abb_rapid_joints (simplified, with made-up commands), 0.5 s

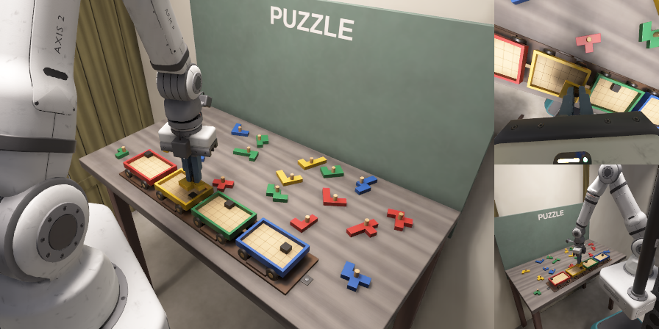R joints -37 26 133 -1 22 -2, 362 228 88, 0 -1 -100, 65 -76 1, 8. Torso joints 434. Base. Camera 115 -399 589, 43 69 -58, 84 -55 -3
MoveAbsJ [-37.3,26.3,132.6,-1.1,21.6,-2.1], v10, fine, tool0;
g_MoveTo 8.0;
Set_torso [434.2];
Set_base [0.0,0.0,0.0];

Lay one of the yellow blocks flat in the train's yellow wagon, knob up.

MoveAbsJ [-41.2,27.8,130.0,-0.1,22.4,-3.9], v80, fine, tool0;
g_MoveTo 0.0;
Set_base [-0.1,0.0,0.0];
